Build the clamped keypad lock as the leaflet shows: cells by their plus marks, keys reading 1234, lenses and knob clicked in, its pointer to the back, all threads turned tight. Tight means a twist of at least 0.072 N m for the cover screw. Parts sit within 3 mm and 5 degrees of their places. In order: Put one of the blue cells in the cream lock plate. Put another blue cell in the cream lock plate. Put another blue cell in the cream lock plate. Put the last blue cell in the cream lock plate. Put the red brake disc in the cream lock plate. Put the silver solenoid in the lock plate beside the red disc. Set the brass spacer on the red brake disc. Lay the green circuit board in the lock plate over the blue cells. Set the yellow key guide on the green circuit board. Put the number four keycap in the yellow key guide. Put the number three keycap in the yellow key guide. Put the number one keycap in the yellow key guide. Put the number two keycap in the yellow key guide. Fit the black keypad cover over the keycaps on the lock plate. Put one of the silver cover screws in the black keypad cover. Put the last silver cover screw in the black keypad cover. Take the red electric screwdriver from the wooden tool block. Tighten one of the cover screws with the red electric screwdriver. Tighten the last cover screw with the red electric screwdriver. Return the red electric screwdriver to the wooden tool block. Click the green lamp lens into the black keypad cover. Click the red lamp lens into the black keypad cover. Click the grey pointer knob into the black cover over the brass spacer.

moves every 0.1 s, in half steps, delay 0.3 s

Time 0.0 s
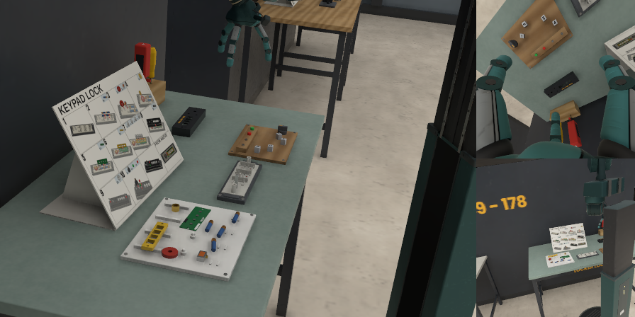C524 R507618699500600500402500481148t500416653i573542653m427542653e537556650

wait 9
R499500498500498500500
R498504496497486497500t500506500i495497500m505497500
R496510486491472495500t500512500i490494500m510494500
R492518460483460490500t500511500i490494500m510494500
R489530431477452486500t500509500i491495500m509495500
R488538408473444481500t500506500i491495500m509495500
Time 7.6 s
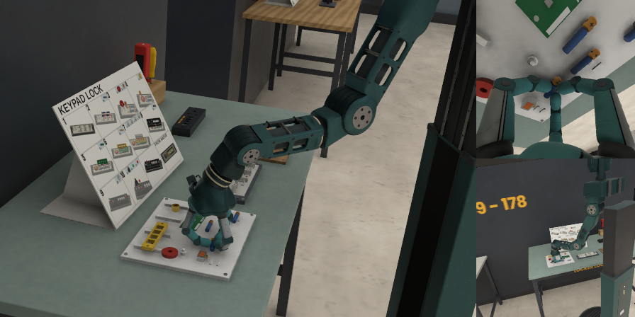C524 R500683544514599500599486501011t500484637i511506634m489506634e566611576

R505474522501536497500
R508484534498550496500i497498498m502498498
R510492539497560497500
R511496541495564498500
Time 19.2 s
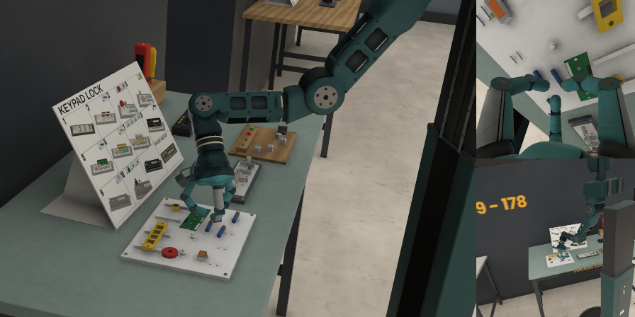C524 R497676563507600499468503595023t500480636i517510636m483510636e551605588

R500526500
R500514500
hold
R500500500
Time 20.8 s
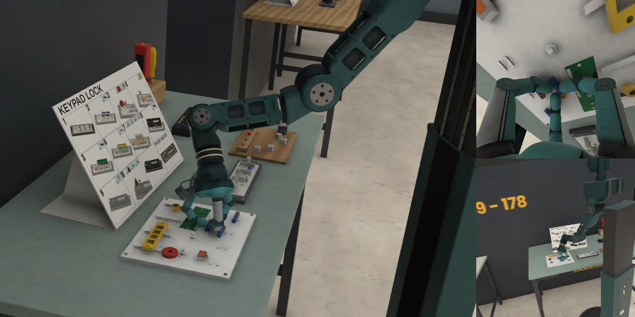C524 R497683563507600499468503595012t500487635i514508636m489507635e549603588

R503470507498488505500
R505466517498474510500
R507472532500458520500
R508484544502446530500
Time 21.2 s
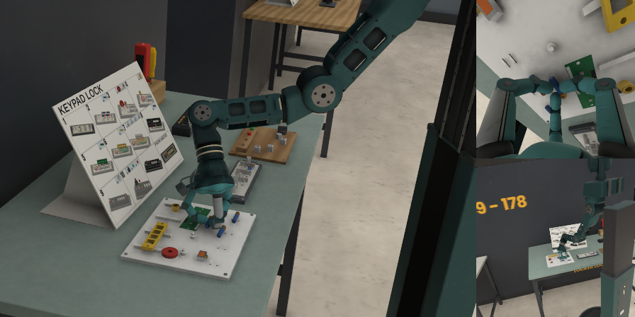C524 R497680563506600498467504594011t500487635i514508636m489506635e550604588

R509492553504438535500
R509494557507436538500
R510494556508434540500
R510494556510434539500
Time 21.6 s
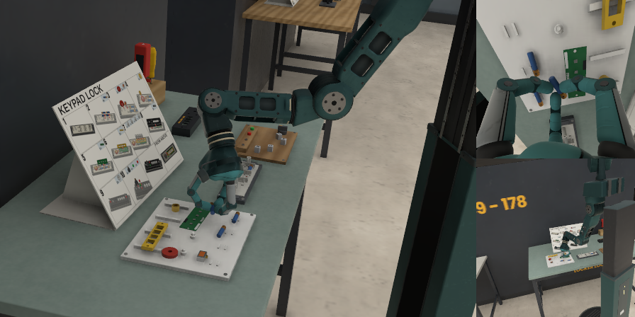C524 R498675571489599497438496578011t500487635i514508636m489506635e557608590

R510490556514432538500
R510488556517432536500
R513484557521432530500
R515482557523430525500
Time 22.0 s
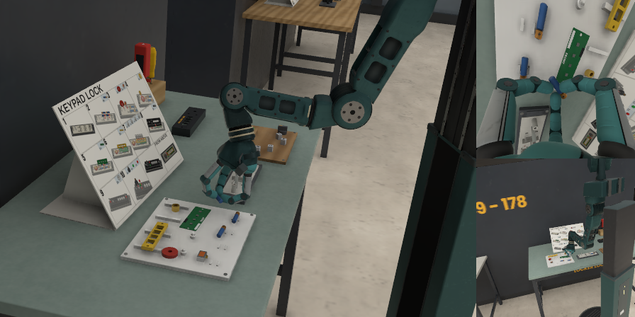C524 R499674583464593491414470541011t500487635i514508636m489506635e569614594

R515480557526428520500
R515482557527428517500
R515480557529426512500
R512480556532426508500
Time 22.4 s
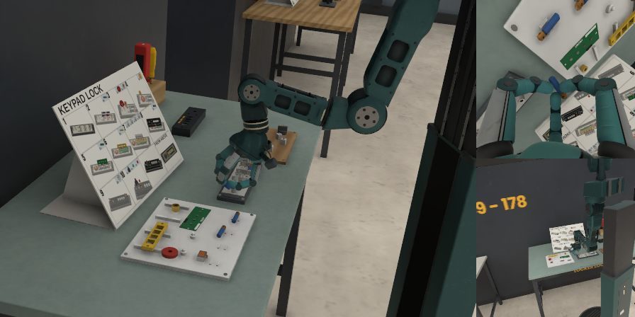C524 R502670595451585482415449490011t500487635i514508636m489506635e579617595

R510480556533426506500
R510482556534426503500
R508484555535428501500
R506486556536428498500
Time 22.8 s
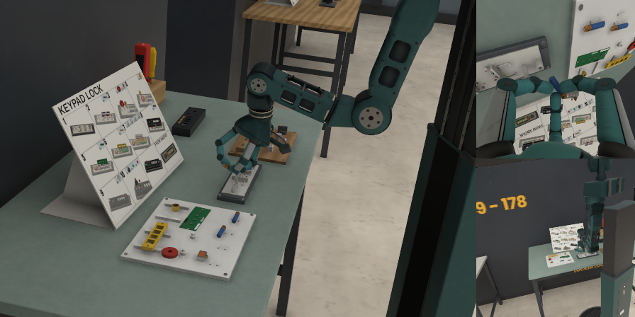C524 R505666607456586474439450438011t500487635i514508636m489506635e583618596

R504490557537430495500
R505498554536432494500
R507516549533438491500
R509534542528446490500
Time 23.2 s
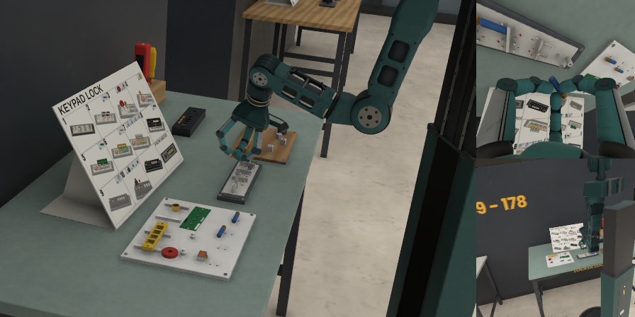C524 R507663619470592477482471406011t500487635i514508636m489506635e583617598

R508552529518460492500
R506562515507474495500
R504552505500486500500
R501532502500496504500
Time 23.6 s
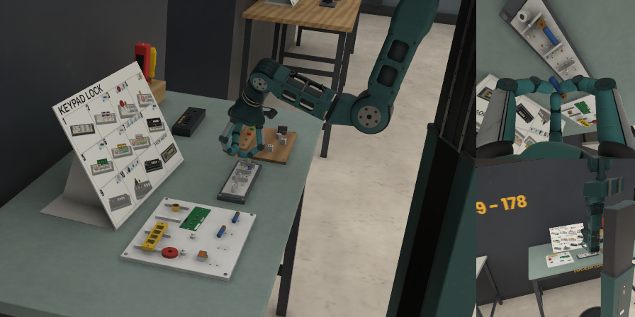C524 R509667630484598488523492403011t500487635i514508636m489506635e584618598

R500514500
hold
hold
hold
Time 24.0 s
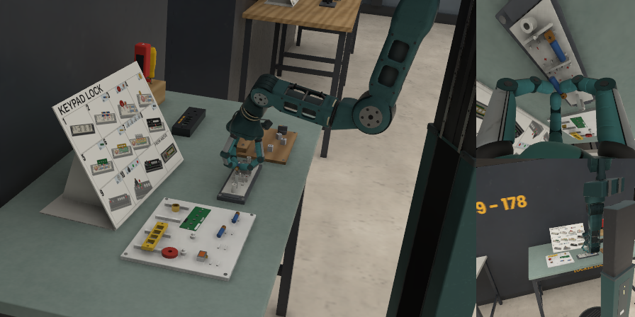C524 R509677631485598487531493405011t500487635i514508636m489506635e585618598

R500500500
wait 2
R500504500502502499500
R500508500504504498500
R498510501504504498500
R498510501504504498500
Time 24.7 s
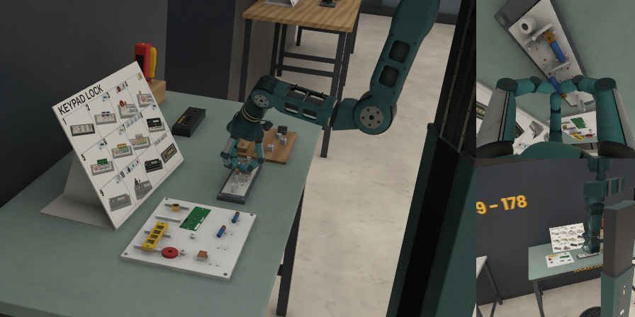C524 R509677631485598488531493405011t500487635i514508636m489506635e585618598

R502506504
R502502506
R502502504502500499500
R500504500506500500500
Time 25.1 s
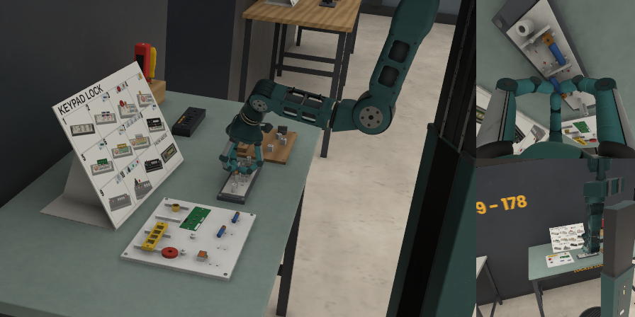C524 R509679631486599491528495404011t500487635i514508636m489506635e585618598

R500508500514500496500
R502512499519500494500
R500510500520500496500
R500508500514500498500
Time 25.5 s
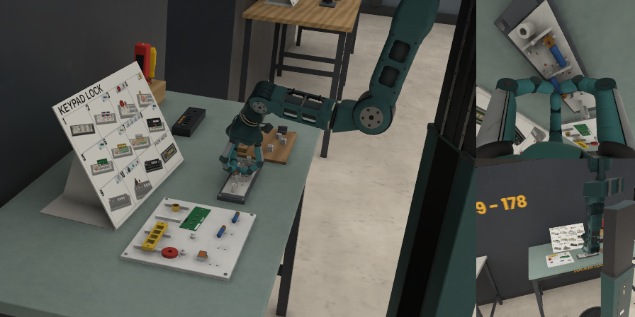C524 R509680632486599494528498404011t500487635i514508636m489506635e585618598

hold
hold
hold
hold
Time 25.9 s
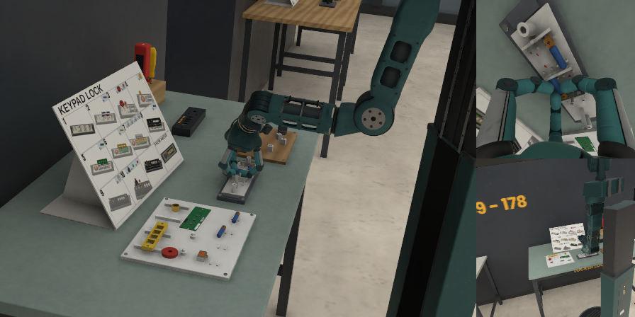C524 R510682632489599506528509404011t500488635i514508636m489506635e585618596

hold
Rt500502498i494496496m504498497
Rt500498500i497498498m500500499
Rt500495501i501501500m496502501
Rt500494502i503501501m494503502
Rt500494502m494503502
Rt500495501
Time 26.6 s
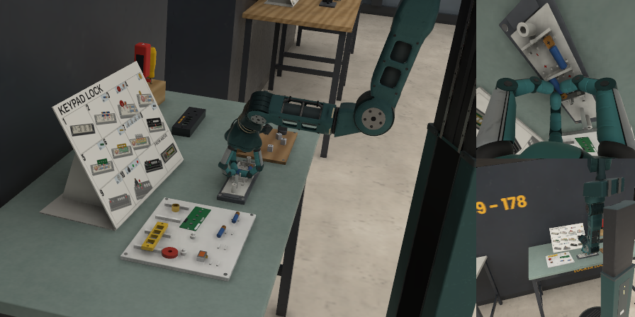C524 R510682632489599506528509404012t500487635i514508636m489506635e585618596

Rm499501500
Rt500497501
hold
hold
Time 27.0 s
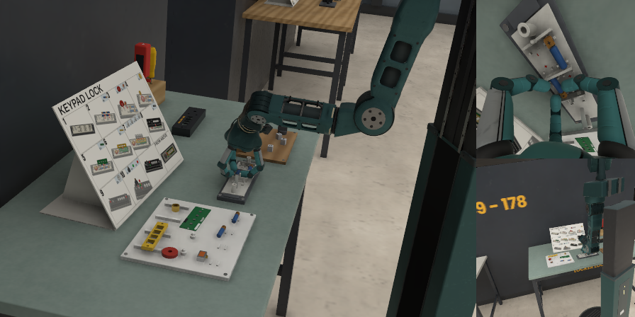C524 R510681632489599506528509404022t500481636i516509637m483510637e585618596

R502484499501500497500
R501466497503502497500
R498450494503512501500t500501500
R497442488496524506500
R500454478488538512500
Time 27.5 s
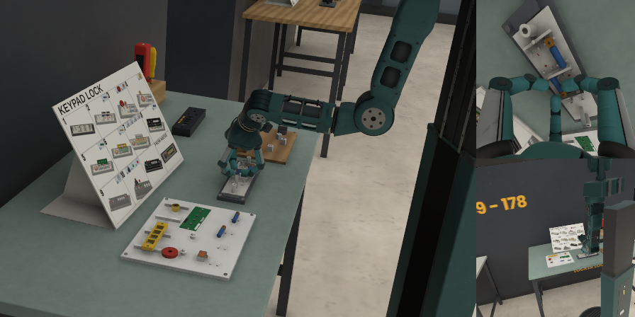C524 R510679632490599507528509404023t500479637i516509637m483510636e585618596

R504474468479550517500
R506490458472560520500
R507496454469568524500
R504500453469572524500
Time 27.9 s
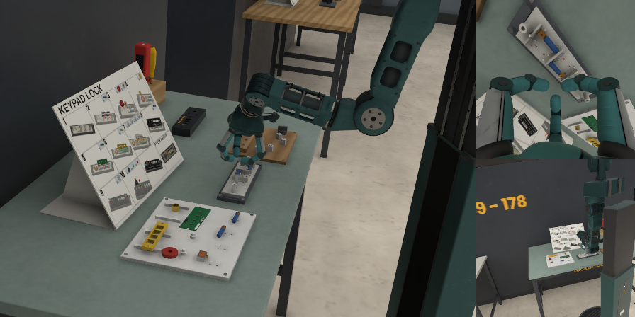C524 R510669628485599504507505400023t500480637i516509637m483510636e584618596

R502502454466574523500
R502502454465576521500
R500502454467576520500
R500502454468576516500
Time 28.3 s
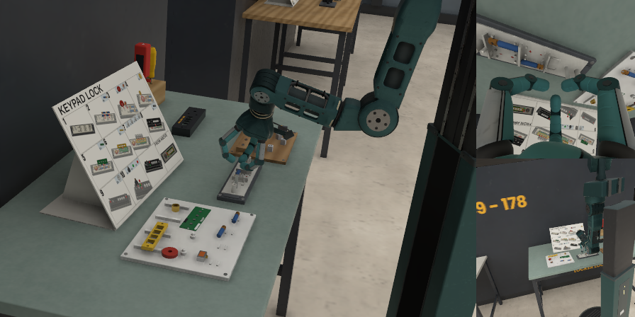C524 R510668618467594495459481411023t500480637i516509637m483510636e586618595

R502500454467576514500
R500500454466576512500
R500500454466576508500
R500500454467576503500
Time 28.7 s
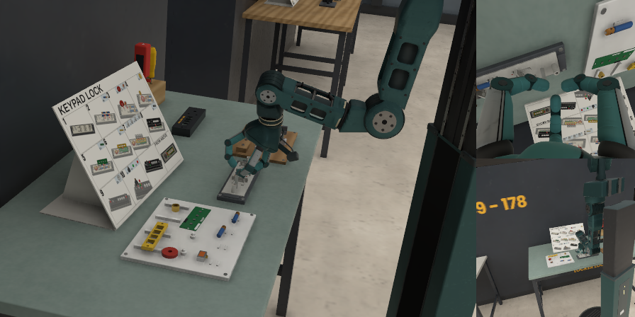C524 R510669609452587496424456452023t500480637i516509637m483510636e590618594

R498500453465574499500
R498500453465572493500
R496498454466572486500
R496496454468570481500
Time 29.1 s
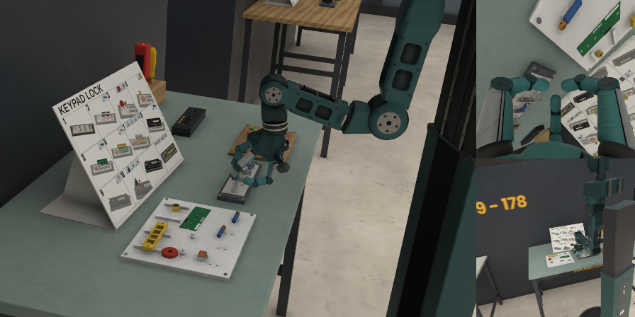C524 R510669599448585505416447511023t500480637i516509637m483510636e591619594

R498496453470566476500
R500494452472560468500
R501494456475556465500
R500496459478550464500
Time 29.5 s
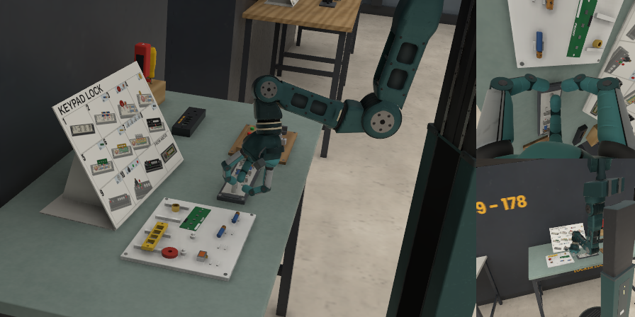C524 R510668589461592508430465562023t500480637i516509637m483510636e587618594

R499502461484544466500
R499520472488536472500
R501538482494528481500
R501540491496516491500
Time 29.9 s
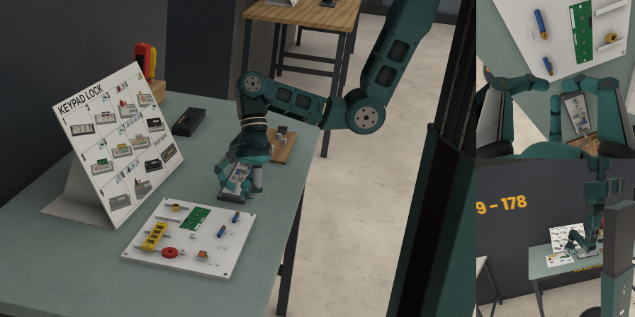C524 R511668579488599503455492589023t500480637i516509637m483510636e577616593

R500532496
R500518500
hold
hold
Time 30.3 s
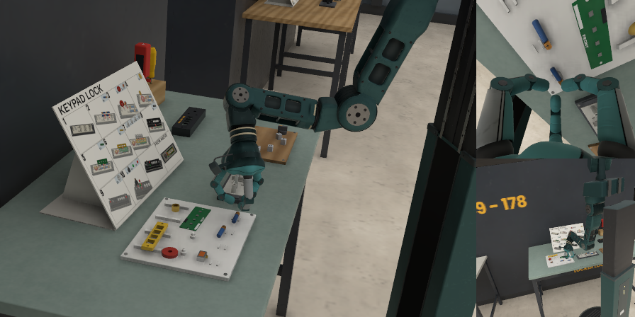C524 R512675575500600500471501596023t500480637i516509637m483510636e572615593

hold
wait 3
R500516500
R500532500
R500534500502500499500
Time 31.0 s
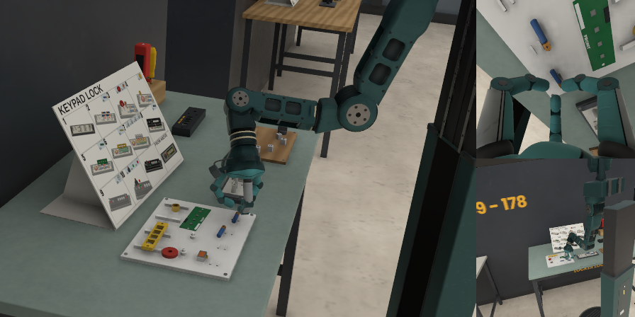C524 R512676575500600499471501596023t500480637i516509637m483510636e572615593

R500524500
R498514501
hold
R501500502
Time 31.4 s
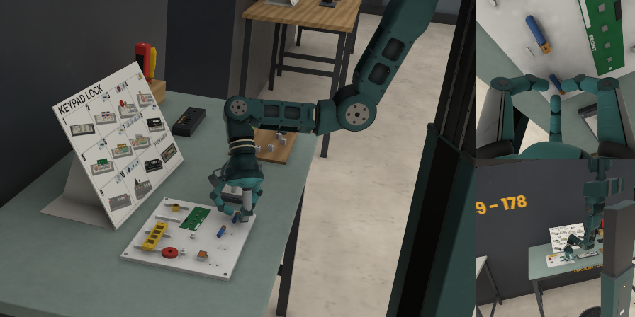C524 R512682575500600500471500596023t500480637i516509637m483510636e572615593

Rt500503500i497498500m502499500
Rt500505500i495497500m504498500
Rt500505500m504498500
Rt500501499i499499499m501499499
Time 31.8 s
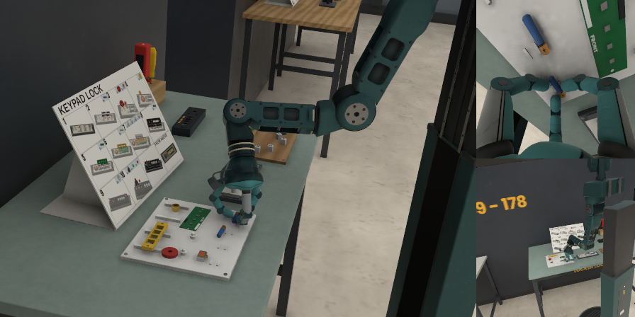C524 R512683576500600500471500596022t500480637i516509637m483510636e571615593

Rt500502498i497498497m503498498
Rt500503497i494497495m505497496
Rt500504498
Rt500504498i493496495m506497496
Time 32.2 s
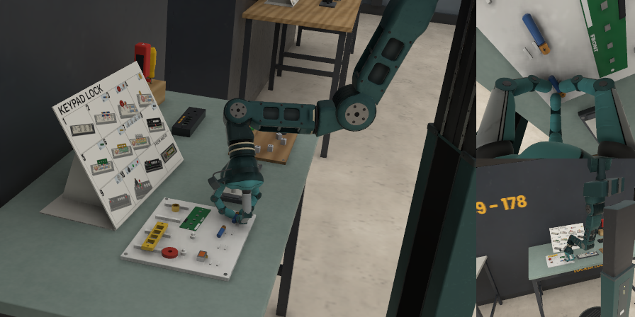C524 R512683576500600500471500596015t500484637i513508637m486508636e572615593

Ri492495495
Rt500503498
hold
R500498500
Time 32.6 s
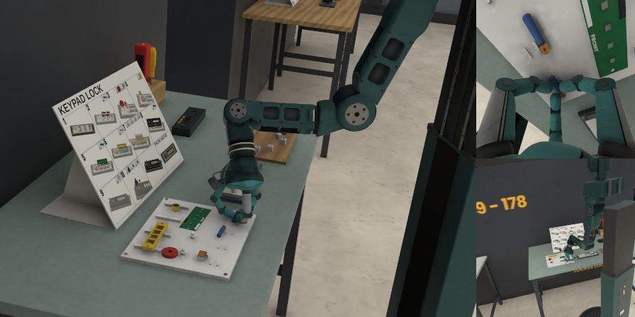C524 R512683576500600500471500596013t500486635i514508637m488507635e572615593

R500492500
R500482500
R500468504500492504500
R501458513500480511500
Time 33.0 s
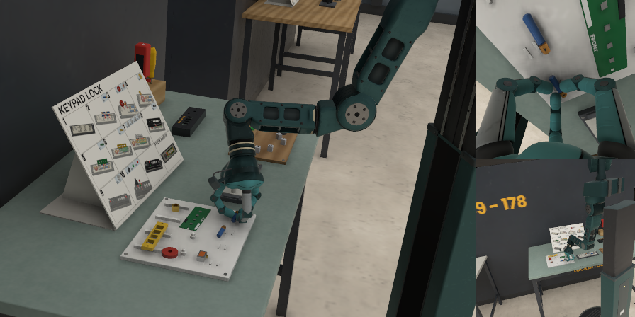C524 R512683576500600500471500596012t500487635i514508637m489506634e572615593

R500460526502466521500
R499470539506456530500
R500480548510450535500
R503490553515446537500
